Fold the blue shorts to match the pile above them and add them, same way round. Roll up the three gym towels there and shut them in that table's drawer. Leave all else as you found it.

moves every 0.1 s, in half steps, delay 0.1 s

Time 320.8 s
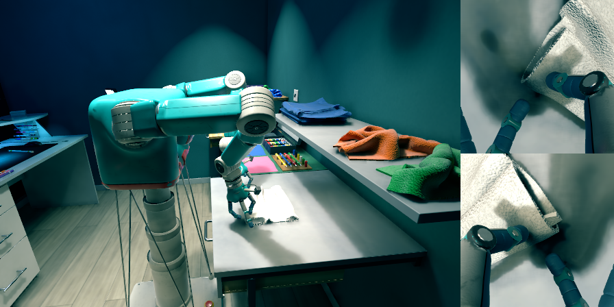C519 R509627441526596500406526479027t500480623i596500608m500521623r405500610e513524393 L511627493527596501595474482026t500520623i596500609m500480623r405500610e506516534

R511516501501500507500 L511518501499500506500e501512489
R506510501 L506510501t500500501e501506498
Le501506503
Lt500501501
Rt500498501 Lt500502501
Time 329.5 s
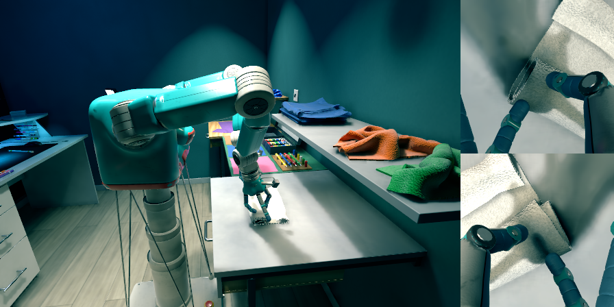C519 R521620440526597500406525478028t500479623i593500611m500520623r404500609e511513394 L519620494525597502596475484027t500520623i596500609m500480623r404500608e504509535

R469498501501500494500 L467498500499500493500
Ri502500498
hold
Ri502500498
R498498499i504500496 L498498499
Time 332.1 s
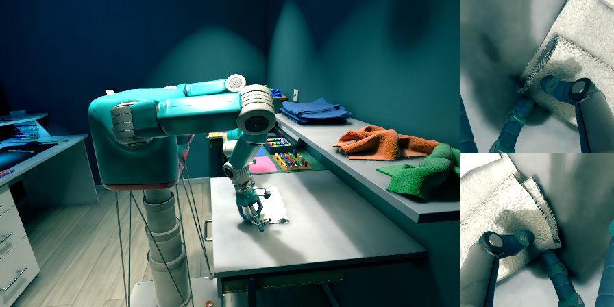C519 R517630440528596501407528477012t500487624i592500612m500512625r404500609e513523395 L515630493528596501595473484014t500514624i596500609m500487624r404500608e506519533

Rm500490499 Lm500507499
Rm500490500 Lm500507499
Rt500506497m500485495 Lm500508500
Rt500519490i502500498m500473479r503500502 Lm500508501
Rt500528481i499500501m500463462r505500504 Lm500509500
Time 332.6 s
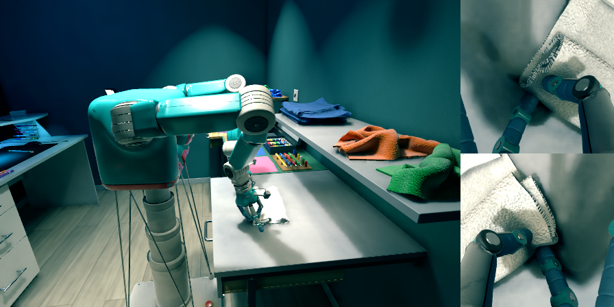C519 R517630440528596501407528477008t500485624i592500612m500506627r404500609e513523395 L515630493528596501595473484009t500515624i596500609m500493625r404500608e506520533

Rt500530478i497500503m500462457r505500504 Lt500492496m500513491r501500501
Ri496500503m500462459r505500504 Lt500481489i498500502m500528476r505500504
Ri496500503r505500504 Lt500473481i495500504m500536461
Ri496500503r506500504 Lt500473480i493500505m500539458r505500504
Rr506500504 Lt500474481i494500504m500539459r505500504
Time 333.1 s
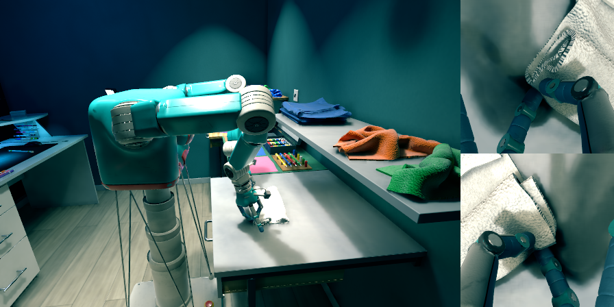C519 R517631440528596501407528477003t500489622i588500615m500505624r411500614e513523395 L515631493527596501595473484001t500512622i594500611m500497624r407500611e506520533

Rr506500504 Li495500504r505500504
Rr506500503 Li494500504r506500504
Rr505500503 Lr506500504
Rr504500502 Li495500503r506500504
Rr504500502 Li494500503r506500503
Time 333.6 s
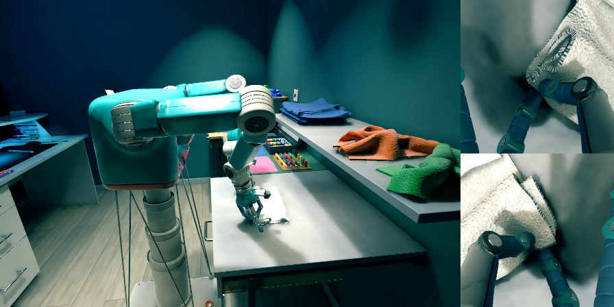C519 R517631440528596501407528477003t500489622i585500618m500505624r420500620e513523395 L515631493527596501595473484000t500511622i584500618m500497624r415500617e506520533

Lr505500503
R495500497499500502500r503500501 L494498499i495500502
R470498497499500506500 L471496500500500504500i496500502r504500502
R444496496499500511500 L445494501499500511500r502500501
R430494498499500513500 L434492500500500513500i498500501e499500497
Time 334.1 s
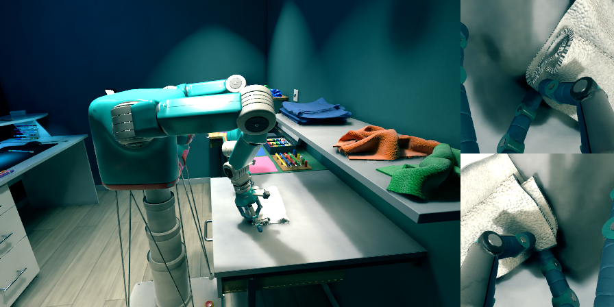C519 R515631440526596501406526477002t500489622i585500618m500504624r424500622e513523395 L512631493526597501595474484000t500511622i577500621m500497624r421500621e506520534

R428494499498500514500 L432492499501500512500r501500500e499498488
R428494497500500515500 L432492499499498511500e500500496
R435494498500500513500 L438492500499498513500r501500500e500504500
R464490496498500514500 L468490503501500516500r501500500e499490502
R498484499499500517500 L499484502500500518500e496476503
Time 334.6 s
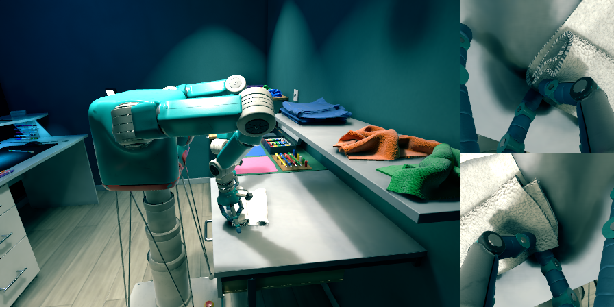C519 R496630439514599501404514477002t500489622i585500618m500505625r425500622e513524396 L494629493514599501598486485000t500511621i576500622m500497624r424500621e506520533

R512484497498500519500 L513484501500500518500
R514484498500500520500t500526480 L515484500498500519500
R520484500500500524500 L522484501499500522500
R526488501498500528500 L527488499499500526500
R530490501498500528500 L529490498498500528500
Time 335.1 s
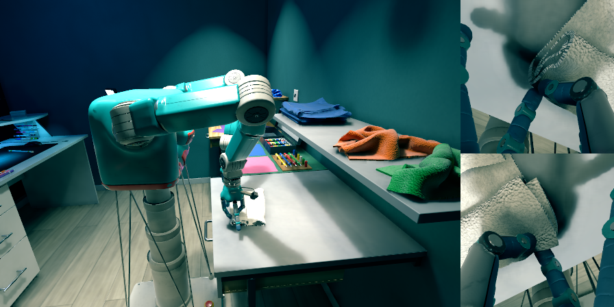C519 R498626439495600499403495477002t500490622i585500618m500505625r425500622e512517395 L496626493496600501599504484000t500511621i576500622m500497625r425500622e506514536

R530490501500500529500 L529492500497500530500
R529492500499500530500 L529494500499500530500
R529496500499500530500t500525481 L530496501500500529500
R530498501499498530500e503546495 L532498502500500529500
R530498501500498529500m500460458e503546504 L530498501497502530500
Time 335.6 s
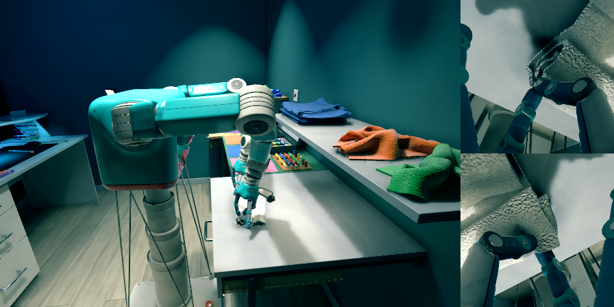C519 R506624439468595499408469478002t500491621i585500618m500506625r425500622e512524389 L504624493469595500594531485000t500510621i576500622m500497625r425500622e507525546

R530498501498500528500t500524482e502546510 L530500501498502528500
R529500500499500526500e502546519 L531500499500500524500
R529504500500500524500e502546525 L529502500500500524500
R530502501498500523500 L530502501498500523500
R529502500498500519500 L529504500500500518500t500476482
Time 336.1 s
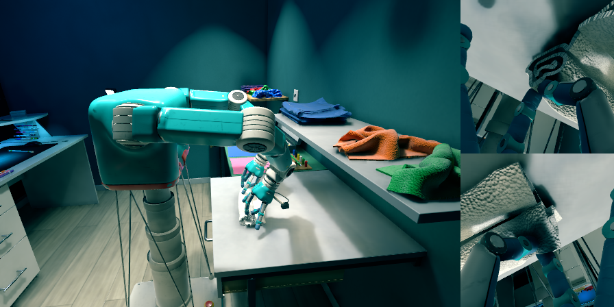C519 R515624439445583498419446478001t500493620i585500618m500507625r425500622e513536392 L512624493445583498582554484000t500510621i576500622m500497625r425500622e507539543

R525502498500500513500 L527502499500500513500
R524502500499500511500 L524502500499500511500
R522502501498500508500 L522502501500500509500
R511500501499500506500 L513500501
hold
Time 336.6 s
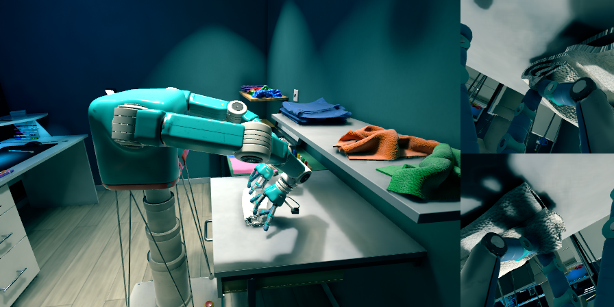C519 R522625439433575497428435478001t500493620i585500618m500508626r425500622e512546400 L519625493433575498574565483000t500510621i576500622m500497625r425500622e505550533

L498498499500500500500
R500498500
hold
hold
R494494499502500496500 L491486500501500487500
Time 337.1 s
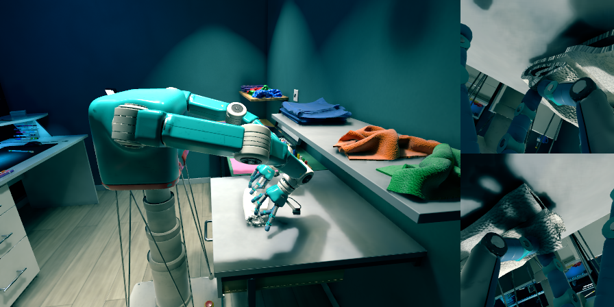C519 R522625439432574497428434478001t500493620i585500618m500508626r425500622e512547401 L520625493433574498573566483000t500510621i576500622m500497625r425500622e504551532

R489492499501500494500 L482474500500500476500
R489490499501500494500 L475466502500498471500
R491490500500500496500 L478470501501498474500
R497494501 L496484500502500492500
R503498499 L512498499499500511500
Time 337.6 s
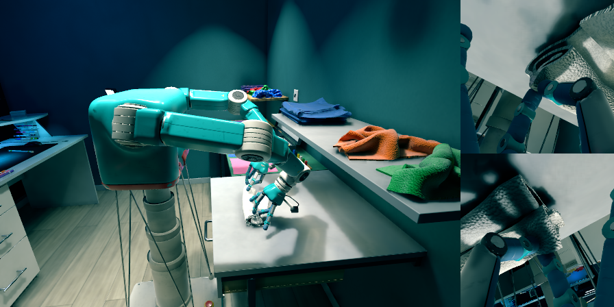C519 R520624439435576498426437478001t500493620i585500618m500507626r425500622e512544398 L516620493449586498585551484000t500510621i576500622m500497625r425500622e507535544

R503500499499500502500 L521506499499500517500
R503500499 L518506500499500517500
R504500500501500503500 L513508500500500513500
R504502500 L511512501500500509500
R504502500 L511516501
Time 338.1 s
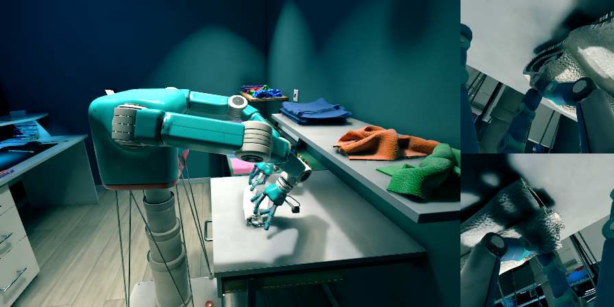C519 R522624439435576498427436478001t500493620i585500618m500508626r425500622e512545399 L521621493438579498578561484000t500510621i576500622m500497625r425500622e506544537

R504502500 L511514501499500502500
L504506500
R500500500 L501500498
L500498500500500500500
hold
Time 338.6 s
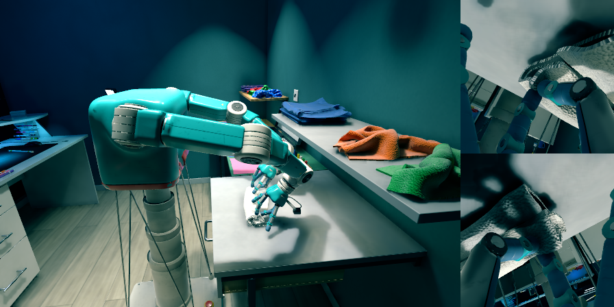C519 R523625439434575498427436478001t500493620i585500618m500508626r425500622e512547400 L523624493436577497576563484000t500510621i576500622m500497625r425500622e505549533

hold
hold
R504496500499500488500t500519486i501500499m500462463r498500499 L500498500502500492500t500479485i502500499m500536464r498500499
R511494501499500478500t500507494i504500497m500479481r491500495 L503498499502500481500t500490493i510500495m500518483r490500495
R513492501501502474500t500493501i507500495m500503495r486500492 L504498500500500476500t500505500i512500494m500493496r487500493
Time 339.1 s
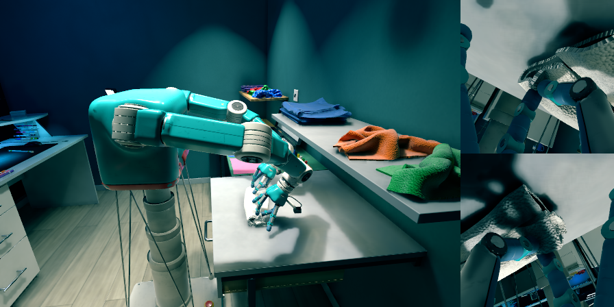C519 R524625439439579497423440478001t500493620i584500618m500508626r424500621e512545399 L523625493439580498579560484000t500510621i577500621m500496625r424500621e505548533

R512494503501502474500t500487503i508500494m500512498r484500490 L504500500500500476500t500511502i515500491m500484498r484500490
R514496502501500470500t500486504m500514499r487500491 L509498500502500472500t500513504i510500493m500483499r487500491
R513496500501500465500m500513501e502454481 L512496499503500466500t500508503m500487502e505448518
R512494499502500463500t500497501i503500497m500505501e501450483 L511494501502500463500t500502501i503500497m500494501e504444515
R509494500502500463500t500501500e500454487 L511494501501500465500i503500497m500499501
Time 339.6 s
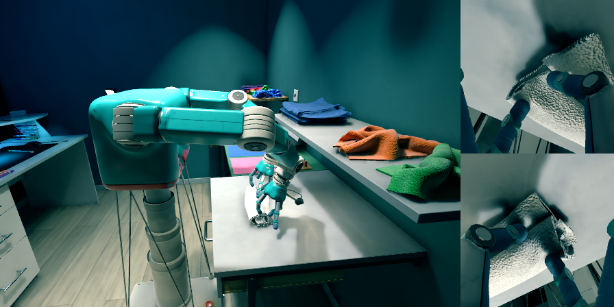C519 R529625440464593498409465478030t500478624i590500614m500521623r405500610e513535393 L527625493464593499592536485028t500521623i593500612m500480623r405500609e507537540

R509494500502500463500i504500497m500499500r499500499e499454493 L511494501501500465500i503500497
R509492500502500463500i503500497 L509492500502500463500i502500498
R509490500502500463500i504500497 L507490499502500463500
R505488498502500463500i503500497m500499500 L504486500502500463500i502500498
R496472498501500465500 L496472500502500463500i502500498
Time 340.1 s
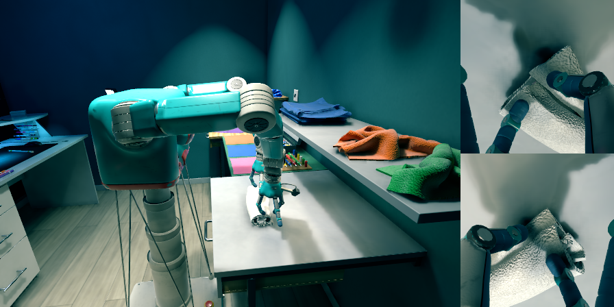C519 R532624440499600500403499478028t500479623i591500613m500521623r404500609e512522392 L530624493498600501599502485028t500521623i591500613m500479623r404500609e507523540

R480460500500500467500i503500497e490438513 L480460500500500467500e484424468
R467470500501500474500i502500498e492464498 L465470499500500476500i504500497e488450483
R458488500501502483500e498490495 L456488499500500485500e495482497
R458496500501502487500 L456496499501500487500e500500504
R456498499500500487500i504500497 L456498499501500487500i503500497
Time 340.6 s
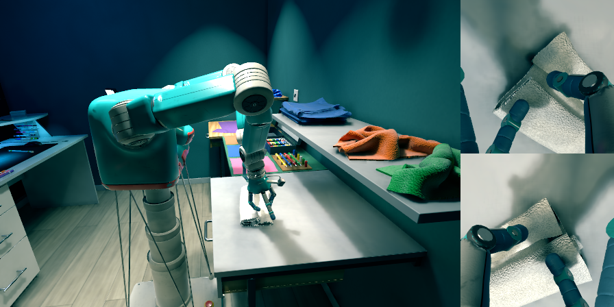C519 R526618439522597501405522478028t500479623i590500614m500521623r404500608e510511393 L524618493522598501596479484028t500521623i593500612m500479623r404500609e504508535

R455496501500500487500 L454498499500498487500i503500497
R458496500501500489500 L456496499501498489500i503500497
R474498499501500494500i503500497 L473498501501500494500
Ri503500497
Ri503500497
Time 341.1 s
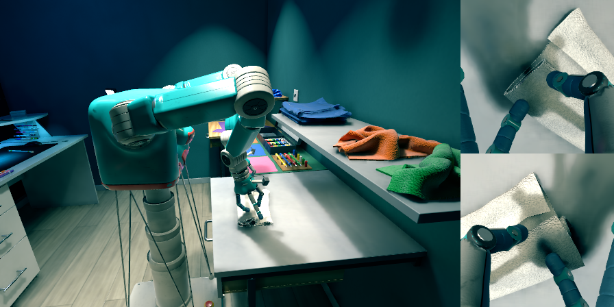C519 R517618439531595501407531478028t500479623i593500611m500520623r404500608e511512393 L515618493531595501594470484028t500521623i593500611m500479623r404500609e504509535

hold
R496498500t500496500m500504500 L496496498t500503500m500496500
R476498500499498497500t500491500m500509500 L486498498501508498500t500508500m500491500
R456498499497494496500 L474498494502516496500e499498488
R445500499495494496500 L468500494504520495500e499500479
R448502498495494496500 L469500495504520495500e500504482
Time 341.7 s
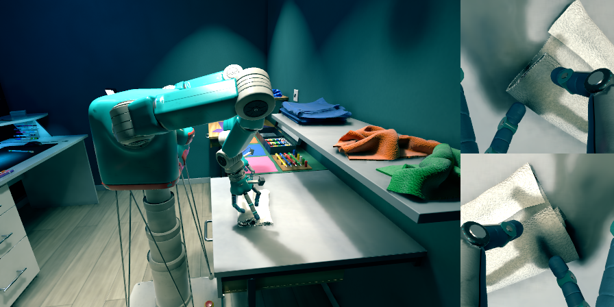C519 R512618439532595501408532476041t500472624i593500611m500527623r404500608e511514394 L512618492532595500593469479041t500527623i594500611m500473623r404500609e504509533

R471510500 L484510497e502512490
R496520500499498502500 L498520499500504500500
R507524499 L506524501501502503500
R507524499501500503500 L508524502501500503500
R506524501501500503500 L507524499499498502500
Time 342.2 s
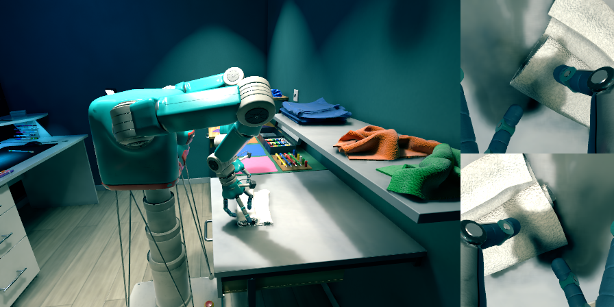C519 R506623439533594500409532472046t500471623i593500611m500529623r404500608e512519397 L509623492533594499590468469045t500529623i594500611m500471623r404500609e505512531

R508522502500500504500 L507522499500500504500
R511522501500500504500 L509522500500500504500
R509520500500500504500 L509520500500500504500e503514499
R504510500 L504510500e500506491
R500502500
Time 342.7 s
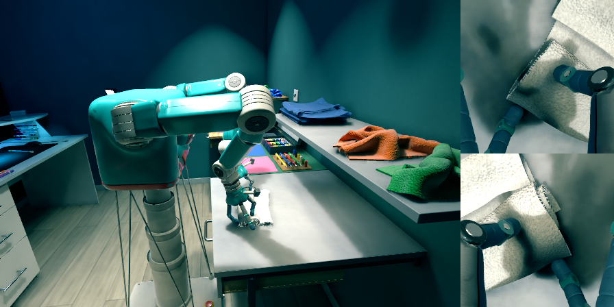C519 R509630439529596500408528472045t500471623i593500611m500529623r404500608e513524397 L511629492529596499591472470045t500529623i594500611m500471623r404500609e506518531

L500498500t500501500
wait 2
Lt500501500
Rt500505500m500496501 Lt500495500m500506500
L500500500
Rt500506500m500496500 Lt500495500m500506500
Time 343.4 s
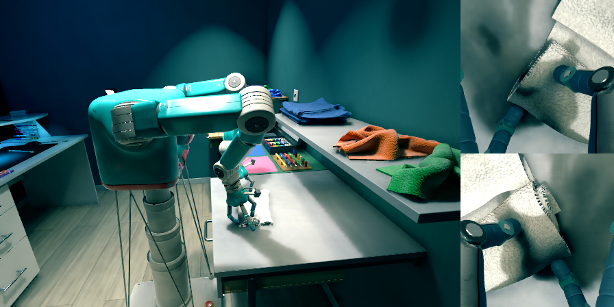C519 R509630439529596500408528472043t500472623i593500611m500528623r404500608e513524397 L512630492529596499591472469043t500528623i594500611m500472623r404500609e506518530

R500500500t500506500m500495500 Lt500495500m500506500
Rt500506500m500495500 Lt500494500m500506500
R498500499t500507499m500495500 L500500500t500494499m500506499
Rt500507499m500495500 L500502500t500493499m500507499
Rt500507499m500494500 L497502501t500493499
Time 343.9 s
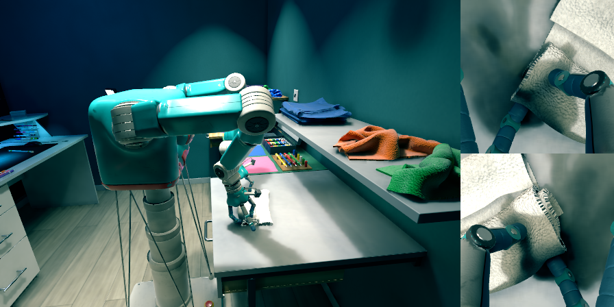C519 R509630440529596500408528472030t500478624i594500611m500522623r404500608e513524397 L512630492529596499591472469030t500523624i594500611m500479624r404500609e506518530

R498502499t500501499m500494499 Lm500505500
Rm500494499 Lt500499499m500505500
R496500498m500494499 Lm500506500
Rm500494500 Lm500506499
Rt500501500m500494500 L499502502m500507499
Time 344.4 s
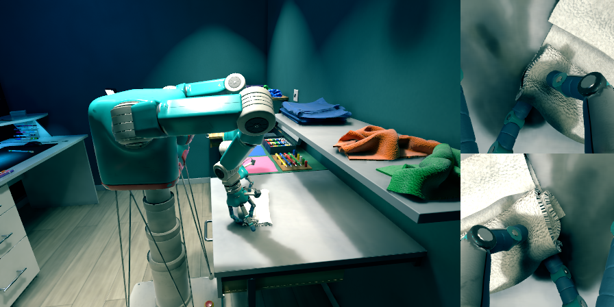C519 R509630439529596500408528472024t500479623i594500611m500516624r404500608e513524397 L512630492530596499591472469023t500521624i594500611m500485624r404500609e506518530

R501500498m500493499 Lm500507499
Rm500492499 Lt500498499m500507499
Rm500492498 L500500500i502500498m500508499
Rm500492498 Lt500492497m500511494
Rm500491499 L500502500t500480490i499500500m500526481r502500502
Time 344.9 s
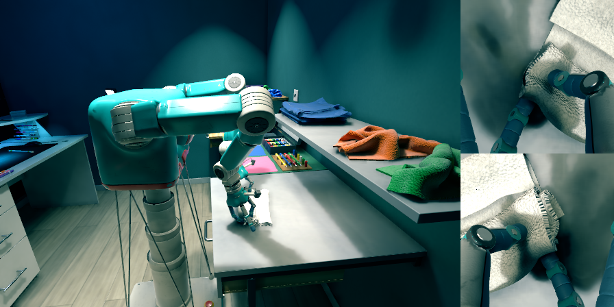C519 R509630439529596500408528472019t500478624i594500611m500511625r404500608e513524397 L512630492529596499591472469020t500523624i594500611m500489625r404500609e506518530

Rm500491500 Lt500471482i497500502m500535467r505500504
R500502500t500508497i502500498m500487495 Lt500471481i496500503m500534466r507500506
Rt500521490i500500499m500473479r504500503 Li496500503m500532468
R501500498t500530482i497500502m500463463r505500504 Lr505500504
Rt500531479i496500503m500463459r505500504 Li499500501r506500505
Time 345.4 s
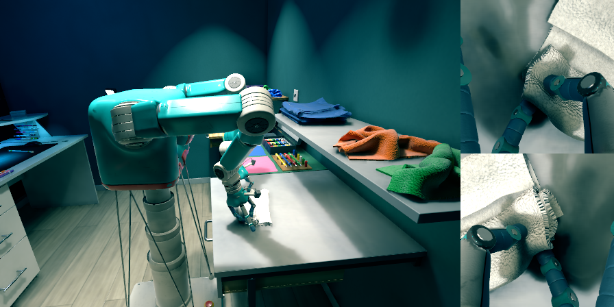C519 R509630440530596500408528472011t500480623i593500611m500505625r405500609e513524397 L512630491530595499591471469008t500517621i586500616m500496621r408500612e506518530

Rt500529480i496500503m500463460r505500504
Rt500528481i498500502r505500504 Lr505500504
Ri499500501m500463461r506500504
R498502499r506500504
Ri499500500r506500504 Li499500500
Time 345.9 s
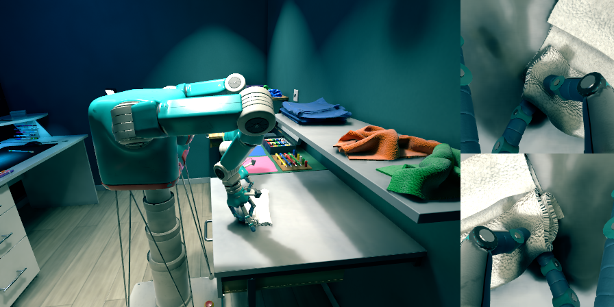C519 R509630440530596500408528472008t500483622i586500617m500504624r412500615e513524397 L512630491530596499591471469008t500517621i585500617m500496621r412500615e506518530

Rr506500503 L498504504r503500502
Ri499500500r506500503 L498502504
R499500497i496500502r506500503 Li496500502
Ri494500503r506500503 Li495500503
Ri494500503 Li494500503
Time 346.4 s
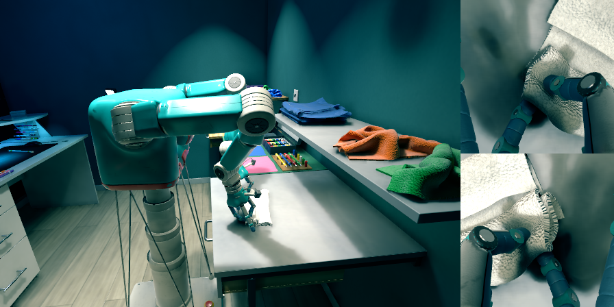C519 R509631440530596500408529472008t500483622i583500618m500504624r419500619e513524397 L512630491530596499591471469008t500517621i583500618m500496621r414500617e506518530

Ri495500503
Ri496500502
Li497500501
hold
hold
hold
